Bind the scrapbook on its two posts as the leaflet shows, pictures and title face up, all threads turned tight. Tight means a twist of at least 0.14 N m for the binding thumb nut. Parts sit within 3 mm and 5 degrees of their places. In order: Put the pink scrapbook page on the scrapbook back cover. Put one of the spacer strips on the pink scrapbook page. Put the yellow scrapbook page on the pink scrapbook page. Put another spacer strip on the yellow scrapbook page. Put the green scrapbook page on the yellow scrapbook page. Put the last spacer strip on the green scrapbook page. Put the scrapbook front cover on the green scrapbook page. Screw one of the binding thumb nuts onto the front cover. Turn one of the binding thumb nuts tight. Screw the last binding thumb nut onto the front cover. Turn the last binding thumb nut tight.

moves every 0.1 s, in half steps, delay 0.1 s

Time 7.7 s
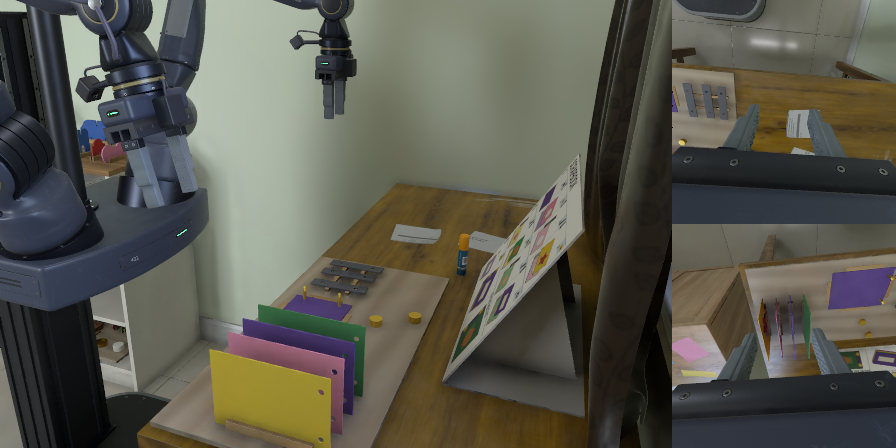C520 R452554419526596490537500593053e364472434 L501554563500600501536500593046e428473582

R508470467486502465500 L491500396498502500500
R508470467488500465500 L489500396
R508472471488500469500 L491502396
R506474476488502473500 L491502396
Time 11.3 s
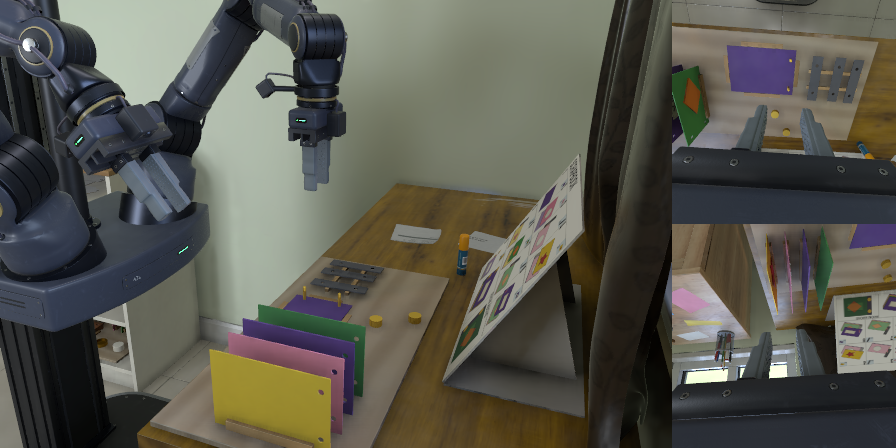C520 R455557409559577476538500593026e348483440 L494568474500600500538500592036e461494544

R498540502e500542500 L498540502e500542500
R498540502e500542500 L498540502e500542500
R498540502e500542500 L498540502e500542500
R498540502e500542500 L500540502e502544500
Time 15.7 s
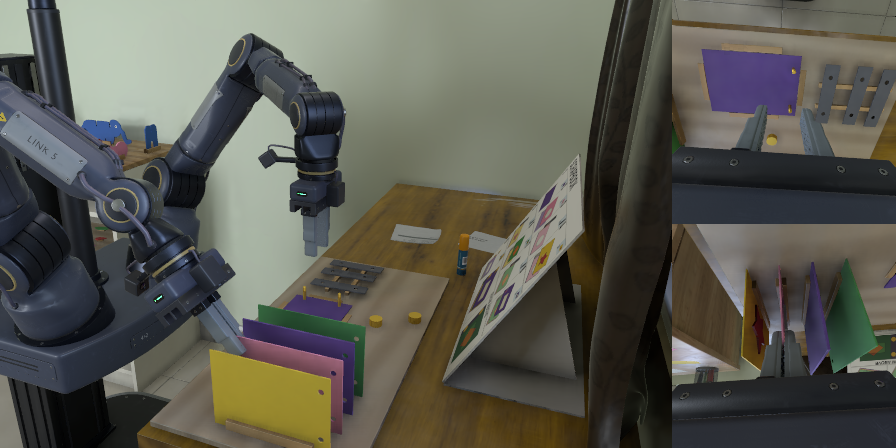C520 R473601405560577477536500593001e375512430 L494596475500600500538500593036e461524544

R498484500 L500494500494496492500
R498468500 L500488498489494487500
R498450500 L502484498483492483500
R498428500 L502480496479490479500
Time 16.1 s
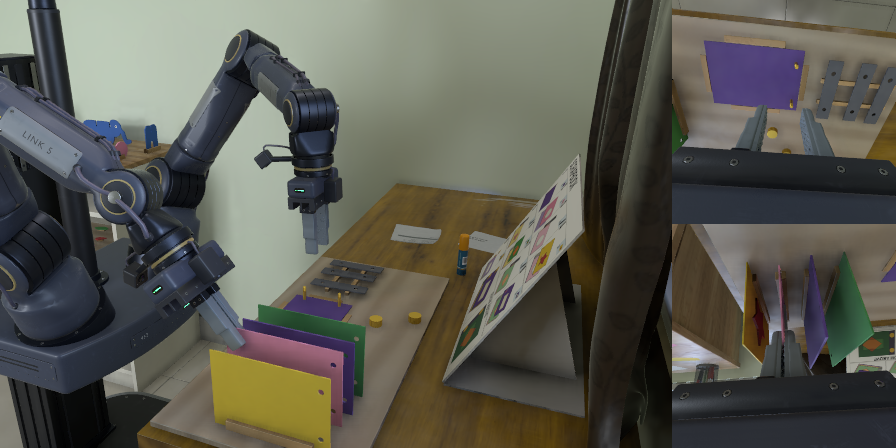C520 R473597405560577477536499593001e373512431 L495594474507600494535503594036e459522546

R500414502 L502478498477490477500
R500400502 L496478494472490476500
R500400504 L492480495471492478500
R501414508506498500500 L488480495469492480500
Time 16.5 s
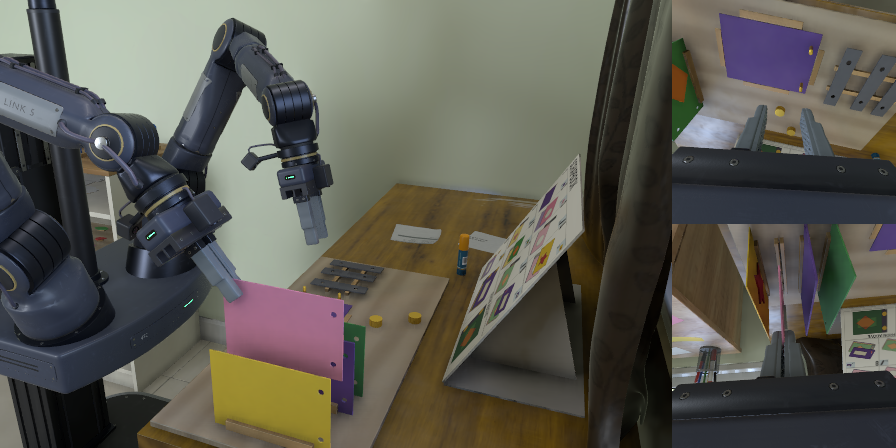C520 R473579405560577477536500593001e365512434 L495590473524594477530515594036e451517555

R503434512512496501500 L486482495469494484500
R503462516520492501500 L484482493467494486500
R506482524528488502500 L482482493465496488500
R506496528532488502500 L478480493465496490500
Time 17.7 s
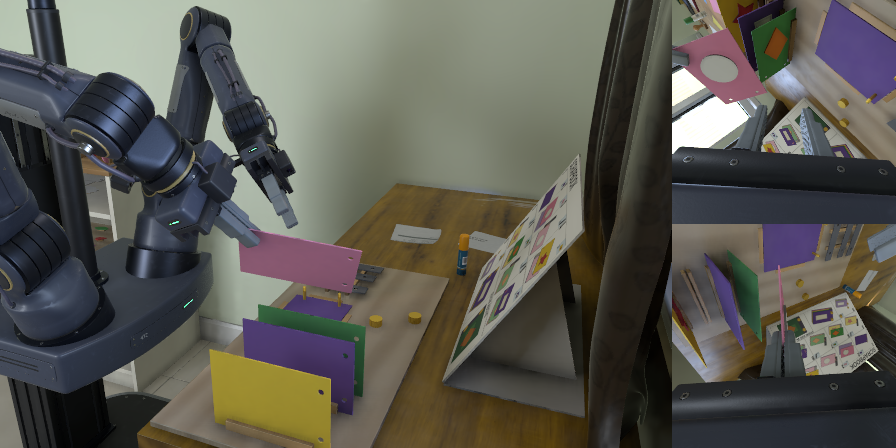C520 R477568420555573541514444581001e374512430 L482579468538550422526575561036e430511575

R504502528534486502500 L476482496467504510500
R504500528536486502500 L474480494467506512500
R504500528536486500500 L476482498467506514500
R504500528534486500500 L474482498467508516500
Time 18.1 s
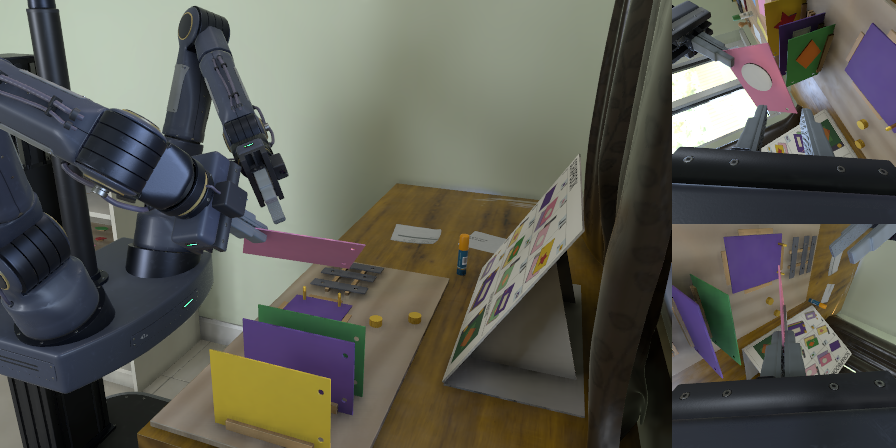C520 R478569425549560564508425565001e382514425 L478575467532532411521589539036e429511576

R502500528534486502500 L474482498469508518500
R504498528536486502500 L476482498469510518500
R504498526534486502500 L478482497471510518500
R502498526534484502500 L480484497473510518500
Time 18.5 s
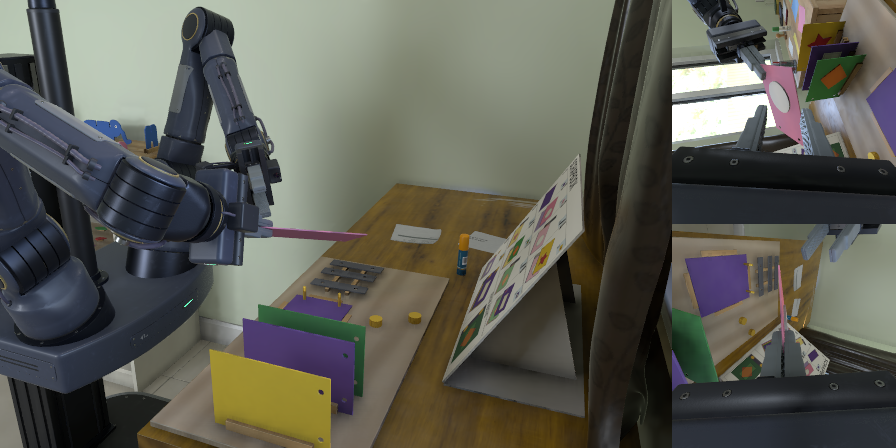C520 R479569431541541581503410544001e390518420 L473571466523514404510598517036e431511575

R502498526536486502500 L480484499477510516500
R504498524536486502500 L486488501483508511500
R502498524534486502500 L490492501488504507500
R501498522532486502500
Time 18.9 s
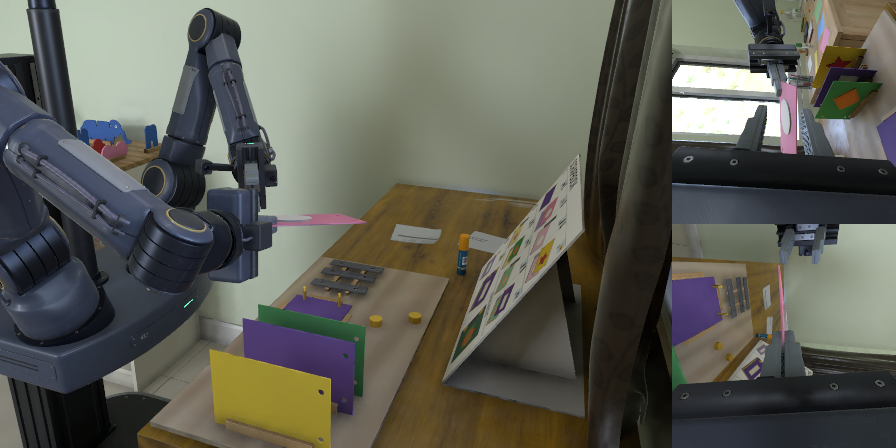C520 R480569436531519593500402520001e397524414 L469569466516501401500600502036e435512574

R501496520528488500500
R501496514520492501500 L498500502500502500500
R501498508512496501500
R498498506506498500500
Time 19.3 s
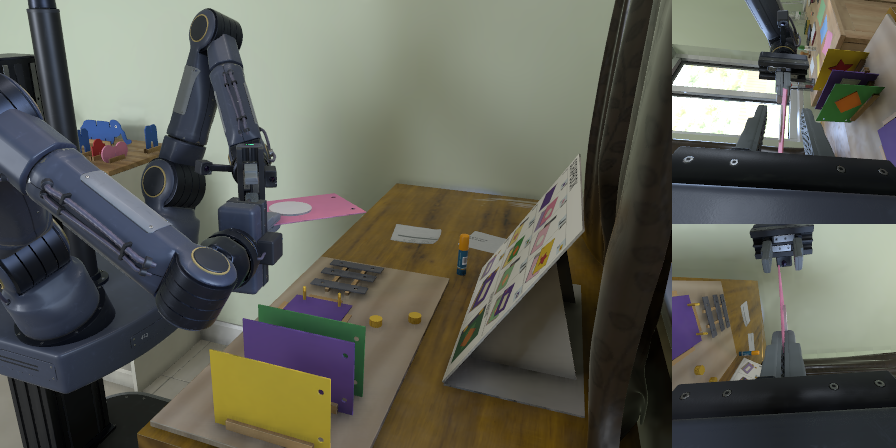C520 R481568439524502597500400502001e403529410 L469569466516501401500600500036e436512573

L498498500
hold
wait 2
L500500496
L501500488
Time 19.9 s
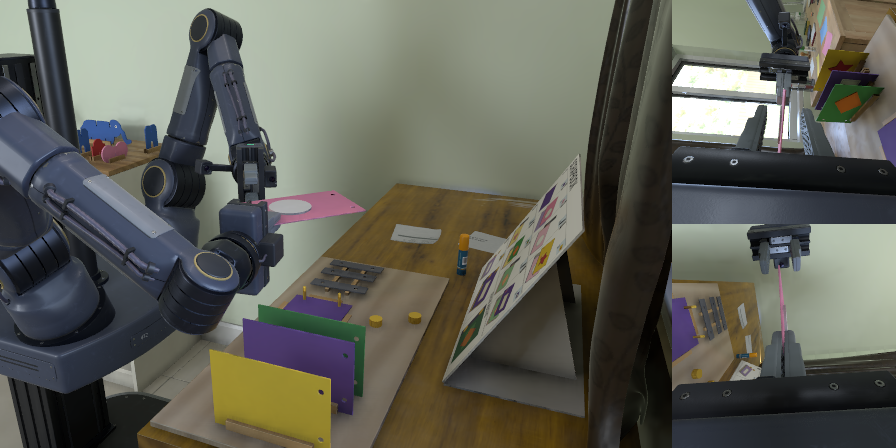C520 R481568440523500597500400500001e404530410 L469568466515501401500600500036e436512573

L502500476
L504498470
L504498464
L504498466
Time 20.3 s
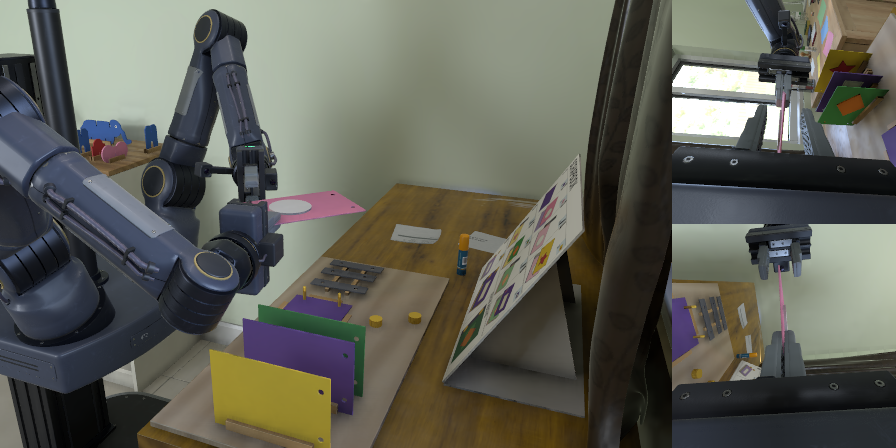C520 R481568440523501597500400501001e404530410 L470569461515501401500600500036e439513570

L502500474498500500500
L501498484
L500498494
hold
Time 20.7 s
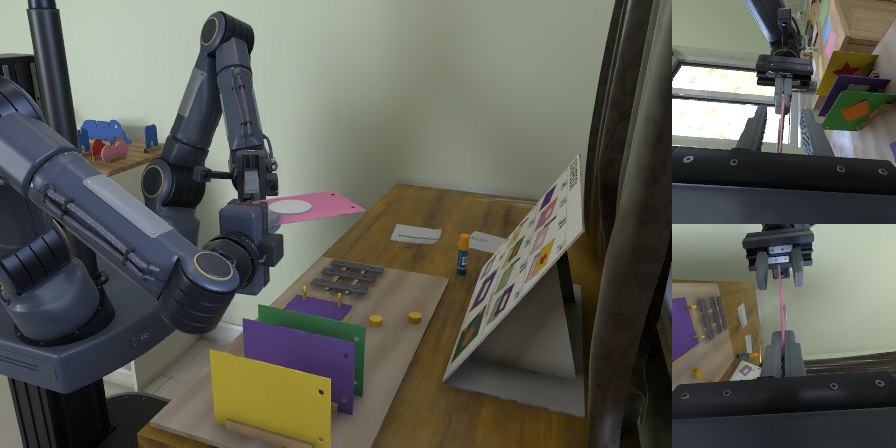C520 R481568440523501597500400501001e404530410 L471569455515500401499600500036e443514566

hold
L498498502500500500464
hold
hold
hold
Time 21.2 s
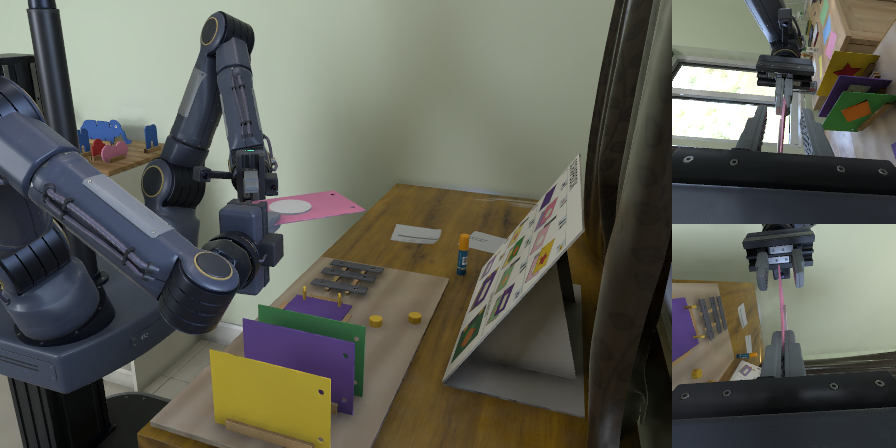C520 R481568440523501597500400501001e404530410 L470568455515500401499600500035e443514566

hold
hold
hold
hold
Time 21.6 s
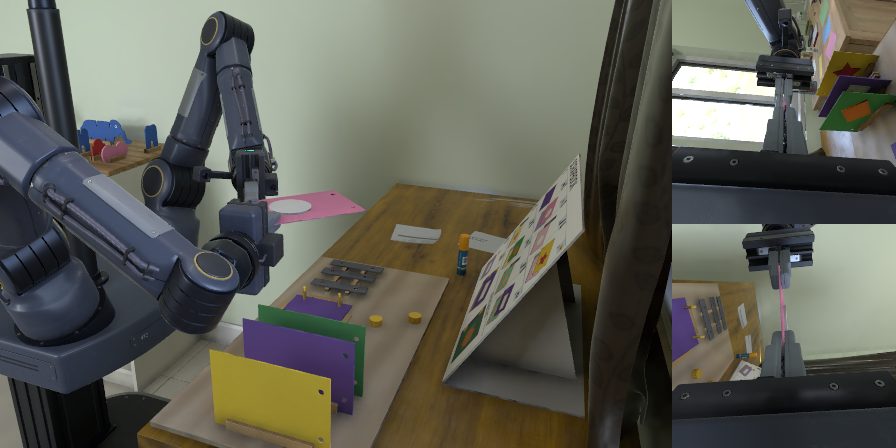C520 R481568440523500597500400500001e404530410 L470569455515500401499600500001e443514566

hold
hold
R498500502500500500525
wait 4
R500498500
hold
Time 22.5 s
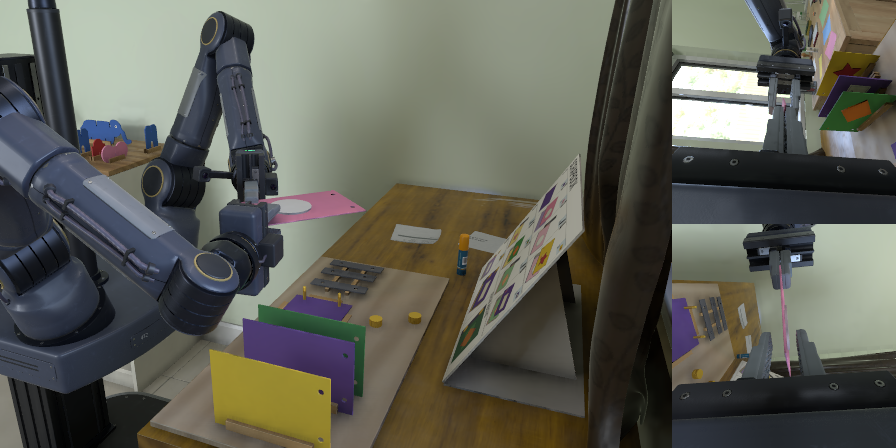C520 R481569440523500597500400500026e404530410 L470568455515500401499600500001e443514566

hold
R498498502
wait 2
R495498490
R493498478 L498500500
R489498461498500500500 L500506500500496500500
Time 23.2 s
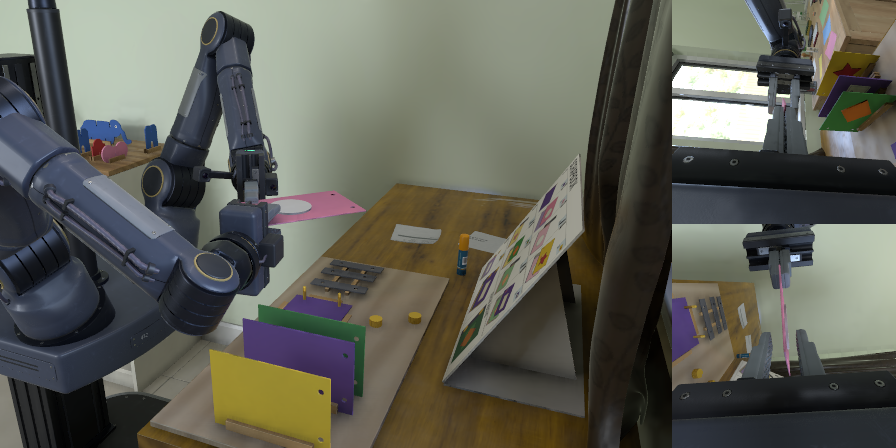C520 R480568439523500597500400500026e404530409 L470569455515500401499600500001e443514566

R487500449496502500500 L502512498498492500500
R487502449488504499500 L502524496498484502500
R489504457482508499500 L504538494498476502500
R494502472476510498500 L506548494496470502500
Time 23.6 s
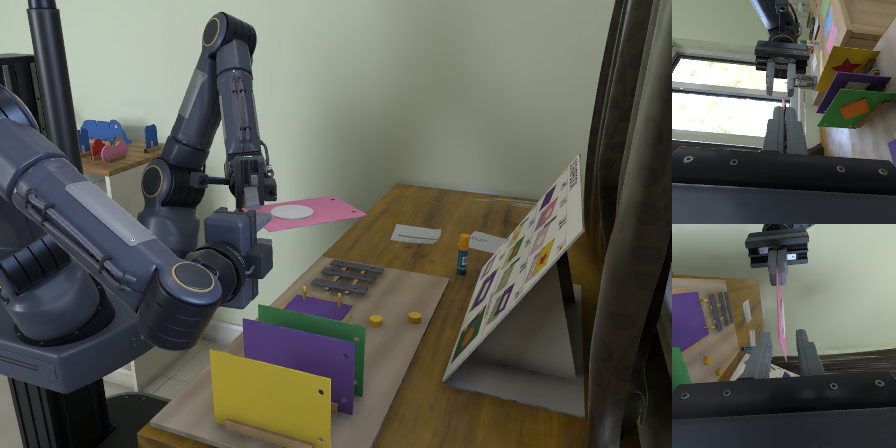C520 R478569429524505597500400505026e403532407 L471572454522499402499600499001e445514562

R499504484470512498500 L507556492496466502500
R499506492466512498500 L508560494496462502500e529524396
R499506492466514498500 L508560494496462502500e525532388
R499504492466514498500 L508560494496462504500e523540384
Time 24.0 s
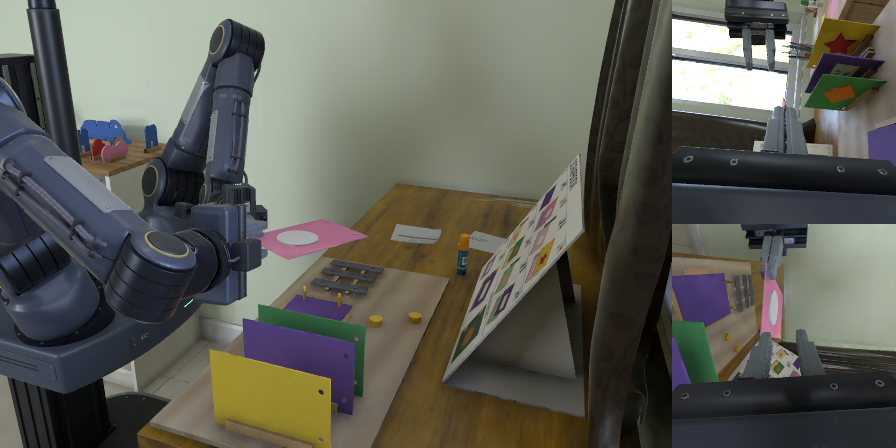C520 R478570424532524592500403525026e398527411 L473583452544498410497600496001e452518545

R499504492466514498500 L508558495496464504500e519548389
R499504490466514498500 L506558496496464502500e513554393
R499504490466512498500 L506556496496466502500e508560403
R499504490466512498500 L504554498496474502500e505558420
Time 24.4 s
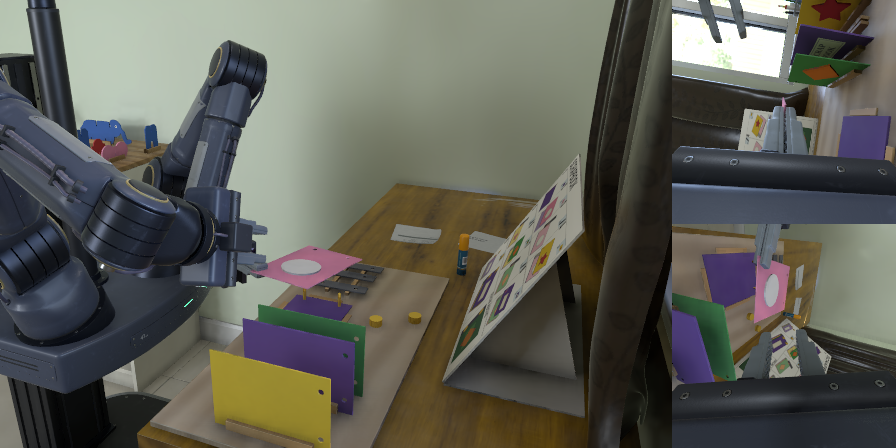C520 R478571422542545579503412548026e391520417 L474596450567497425496600493001e456528521

R499504490466514498500 L502552500498480502500
R499502490468514498500 L502544500498488500500
R499502488468514498500 L500536500
R499502488470512498500 L500524502500498500500
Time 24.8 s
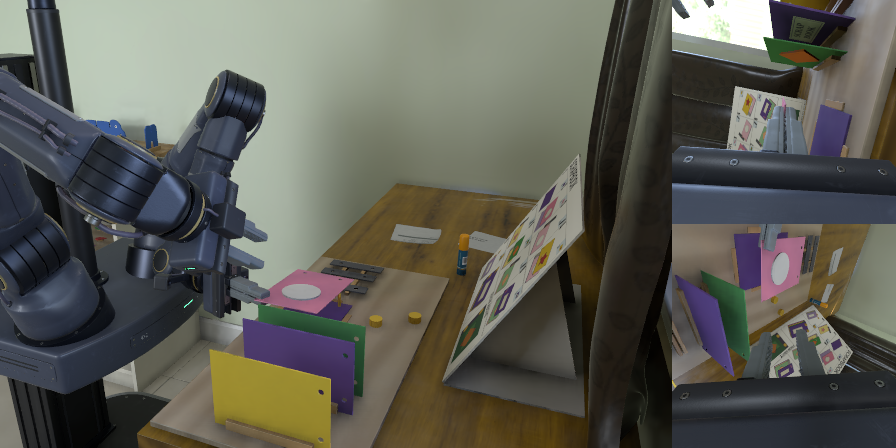C520 R478573419550561561507426567026e385516423 L475607449577497437497600491001e457539507

R499500490472510498500 L498514502
R498498494480508499500 L498504502
R498498498488506501500
hold
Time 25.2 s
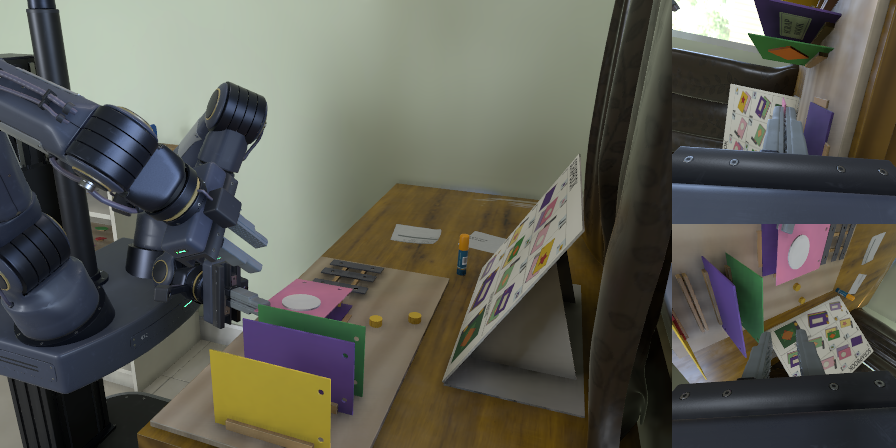C520 R478573416554571545512441579026e379514427 L475611449578497437497600491001e457542504

hold
hold
L498500502
L498504502
L498508502498500500500
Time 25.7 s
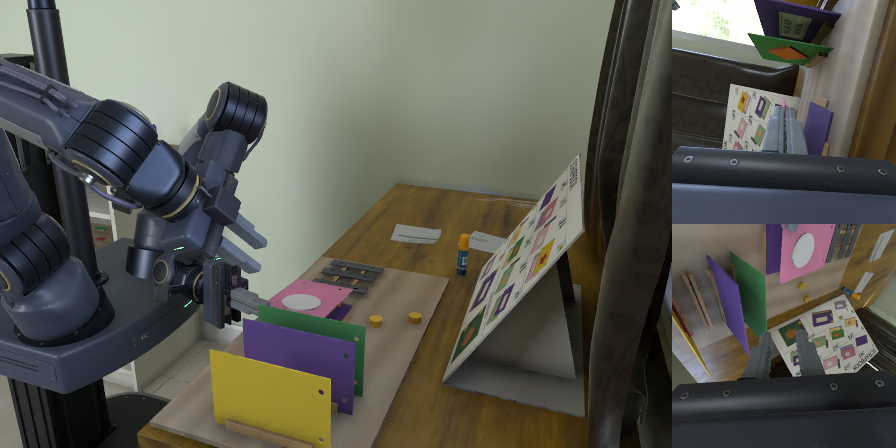C520 R478573416555572543514442580026e378513427 L475611449578497437497600491001e457542504

L498510502
L500510502
L500510502
L498510502
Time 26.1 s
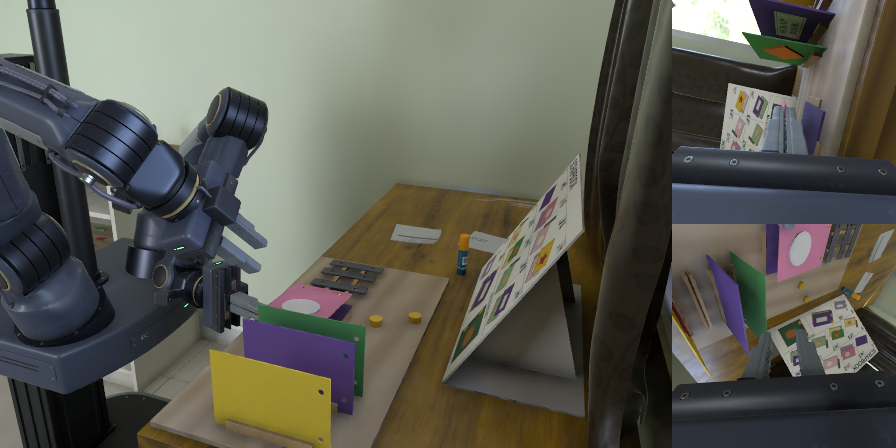C520 R478573416555572543514442580026e378513427 L475613449578496437496599490001e458545502

L498510502
L500510502
L500510502
L498510502
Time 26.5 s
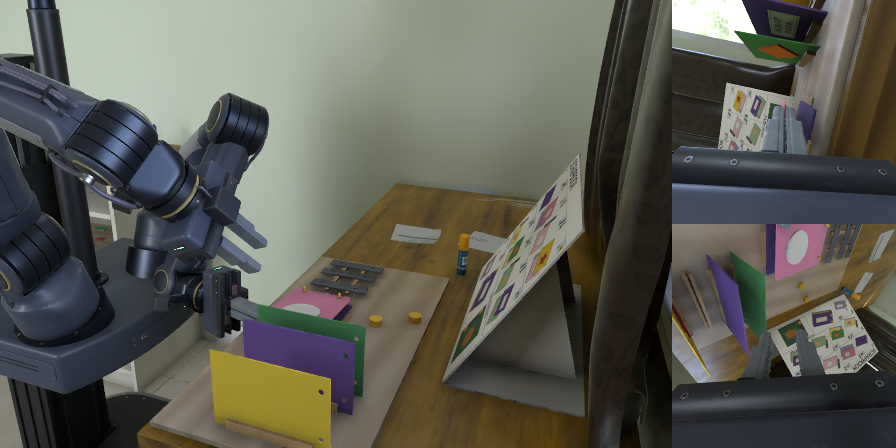C520 R478573416555572543514442580026e378513427 L475616449578496437497599490001e458547501

L498510502
L500508502
L500504502
hold
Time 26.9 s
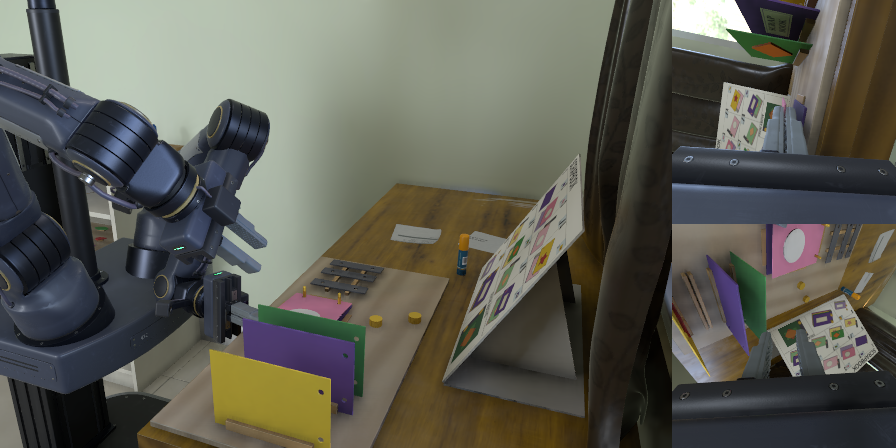C520 R478573416555572543514442580026e378513427 L475618449578497437496599490001e459549499

hold
L498500502500502500510
L498500502500502500507
hold
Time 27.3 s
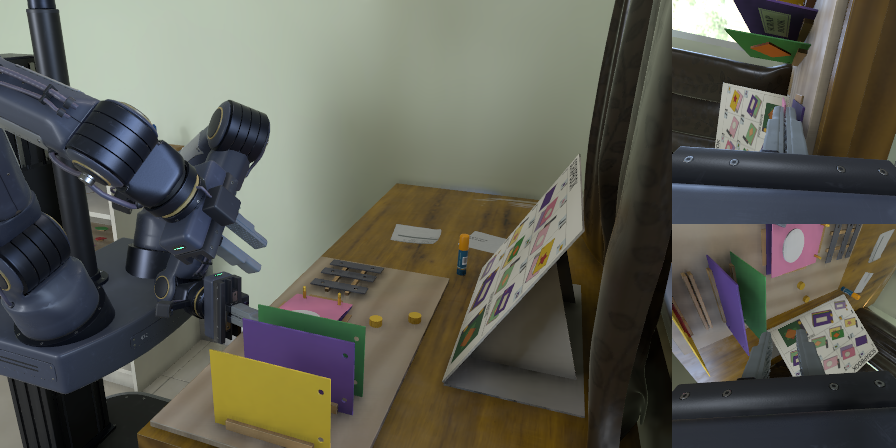C520 R478573416555572543514442580026e378513427 L475619449577497437496599490003e459549499

hold
hold
hold
hold
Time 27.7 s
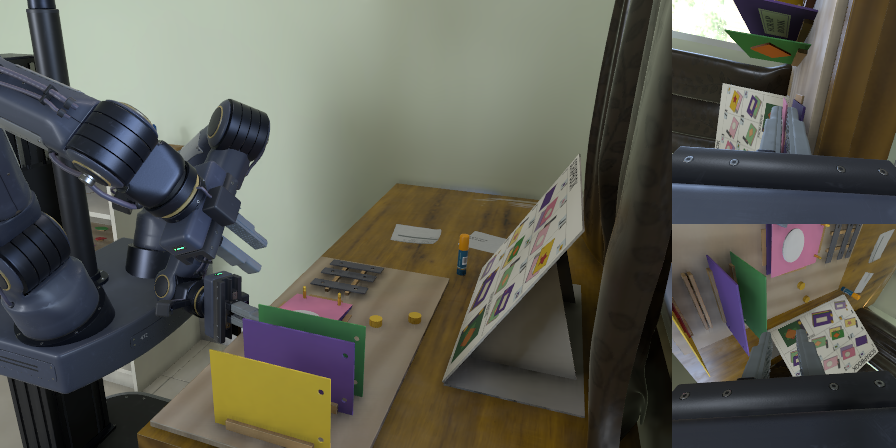C520 R478573416555572543514442580026e379514427 L475618450577497437496599490005e459549500

hold
R498498500496502498500 L496500498
R494500498490504499500 L492500495
R490500495484506499500 L485500487
R485500491478508499500 L479500483
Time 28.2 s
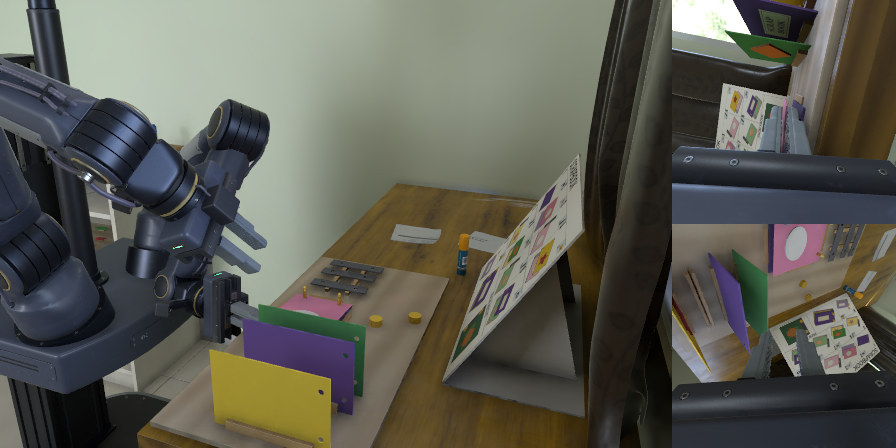C520 R478573416556573540514445582026e377513428 L475618449577497437496599490005e459549499

R481502487474510500500 L475498482500502502500
R479502487470512498500 L473492480502504502500
R479500485468514498500 L477482483504512504500
R477500485468514498500 L483474489508520505500
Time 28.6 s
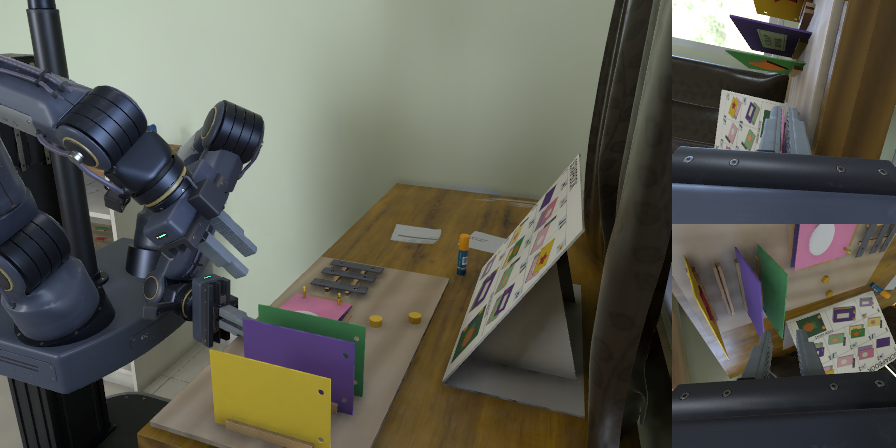C520 R474574413558578521520460590026e370512432 L470618445576498436495600491006e456549497

R477500485466514498500 L490464495514526507500
R477500485468512500500 L492456497516528505500
R477502485470512500500 L492450499520530503500
R475508482472512498500 L490448501522530501500
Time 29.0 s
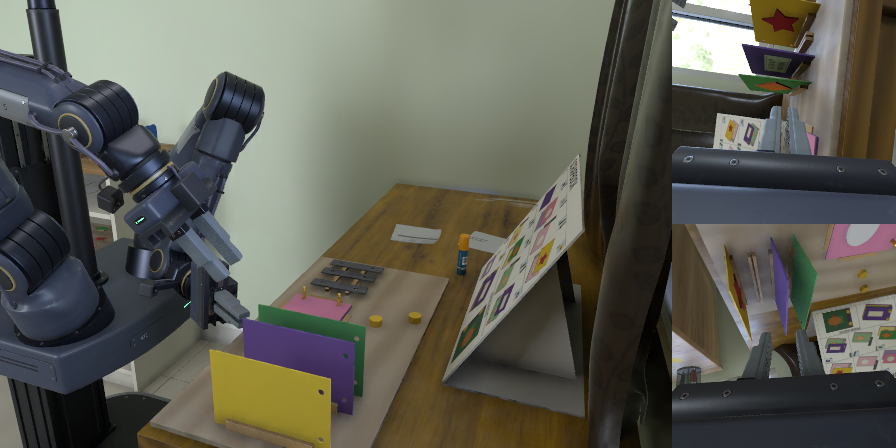C520 R469574409560580496529483594026e361512435 L467611443564507424490600502006e456536509

R467518480478508497500 L496450506524528498500
R459532479484506499500 L503456512526526498500
R459542479490504501500 L513472521530522498500
R461546478 L522484531532518496500
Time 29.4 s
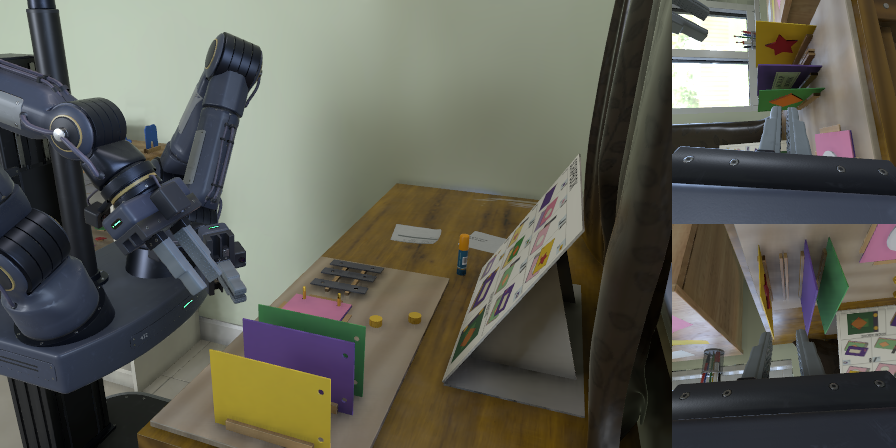C520 R463579405560577479535498594026e355512438 L467601443548522415493598521006e452521532

R469538484 L530494538534516496500
R477524489 L535502544536516496500
R488510497 L535506546536514498500
L535506546536514498500
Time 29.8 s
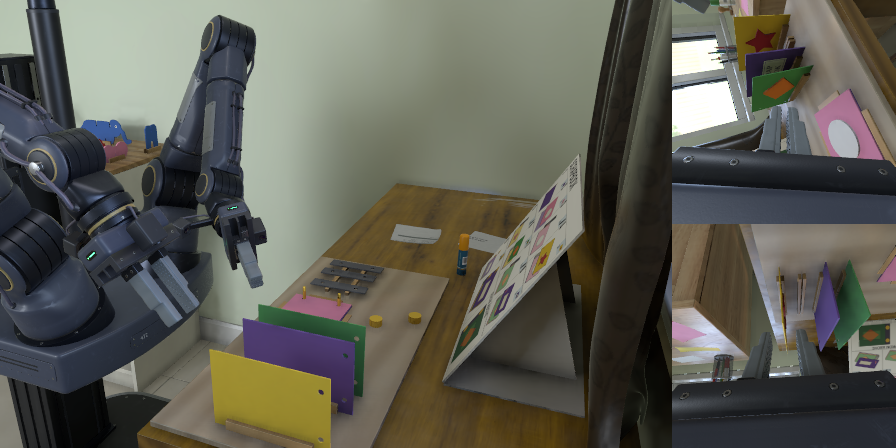C520 R456587401560577477536500593026e353512439 L473599451538541417501590545006e447515549

L535504544534514498500
L537506544534514498500
L533506544536514500500
L533506544536516500500
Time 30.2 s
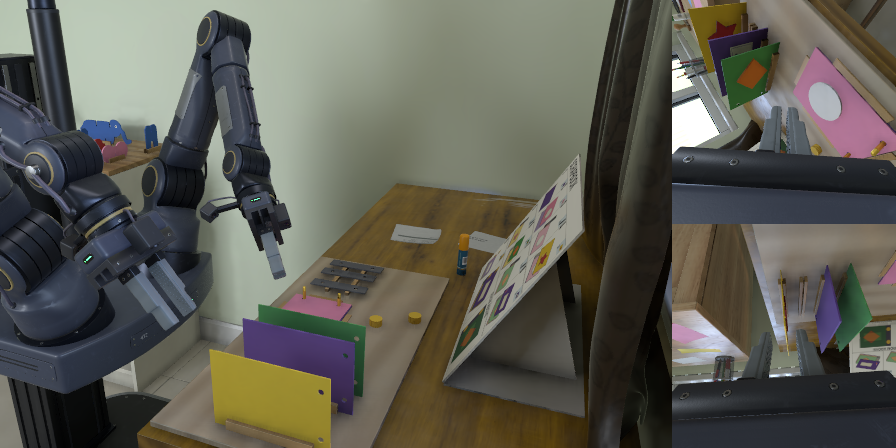C520 R456587401560577477536500593026e353512439 L481601460531560426508575565006e443513558

L531504542534516500500
L533506544534514502500
L529504542534514504500
L529504540534514504500
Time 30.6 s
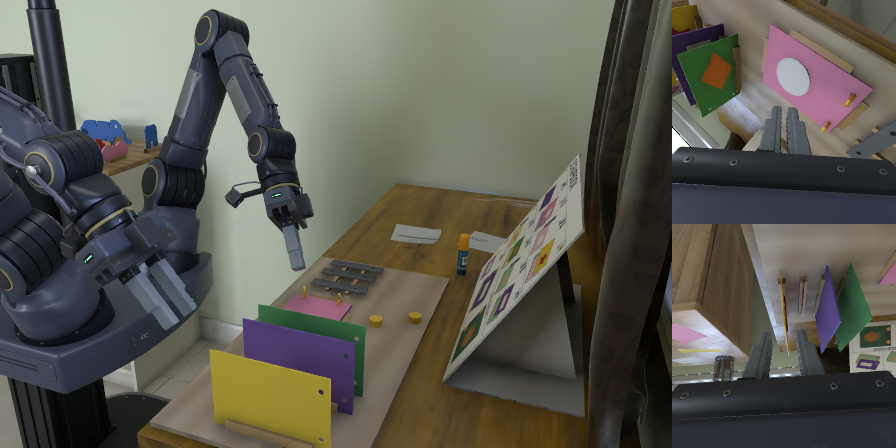C520 R456587401560577477536500593026e353512439 L488602469523578441517556581006e442513560

L529504540534514504500
L527502540534514506500
L527502540535514508500
L527502542535514508500
